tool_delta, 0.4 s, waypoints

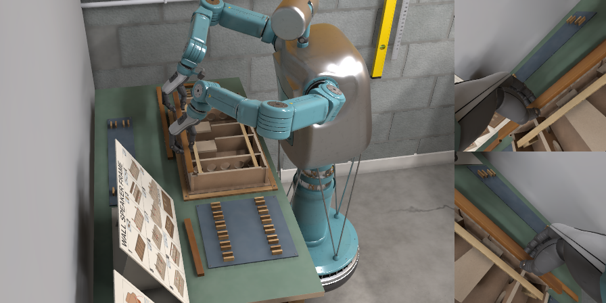R -173 1099 1693, 16 99 2, -97 16 -20, 14, tips 15 31 124, 21 60 125, 4 60 125. L -129 1096 1449, 16 99 2, 97 -16 19, 13, tips 15 -33 124, 21 -61 125, 4 -61 125. Base. Camera 1197, 0 61 79, 100 -1 0

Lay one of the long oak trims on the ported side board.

R500502504500500499486t501519494i499488496m500494497 L500500505500500499487t503476491i499513495m500510496 B500500500
